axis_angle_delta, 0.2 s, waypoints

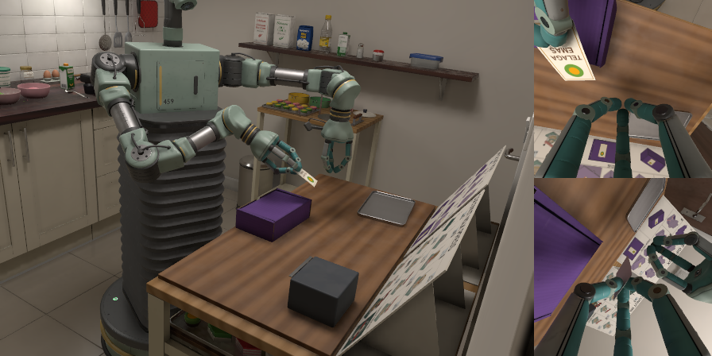R 516 197 991, 65 59 -47, 35 31 88, 0, tips 0 -8 146, 6 4 146, -6 4 147. L 540 316 987, 0 0 -100, -95 31 0, 6, tips 0 11 147, 10 -5 147, -9 -6 146. Base. Camera 1547 -561 1454, -78 50 -37, 51 86 8

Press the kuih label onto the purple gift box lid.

right position: 0.0 0.1 0.0; rotation: 0.01 0.42 -0.91 0.3; gripper: 0.1; thumb: 0.0 0.6 -0.3; index: -0.9 -0.5 -0.5; middle: 0.8 -0.5 -0.5
left position: 0.0 0.2 -0.1; gripper: 0.6; thumb: 0.0 0.0 0.1; index: 0.0 0.0 0.0; middle: 0.0 0.0 0.0
base: -2.3 2.0 -6.4
